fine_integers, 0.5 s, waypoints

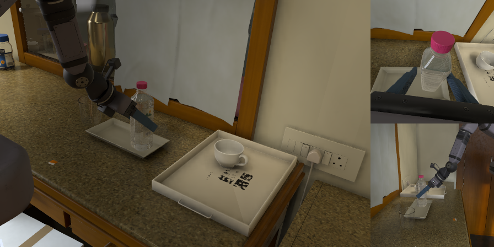R 621 128 95, 71 -12 -70, -16 -99 1, 90. Camera -61 -462 550, 75 48 -45, 56 -83 6
62113,12806,9535,28230,-2190,11937,9012

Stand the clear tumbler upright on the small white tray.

58176,14452,12778,28230,-2176,11895,9012
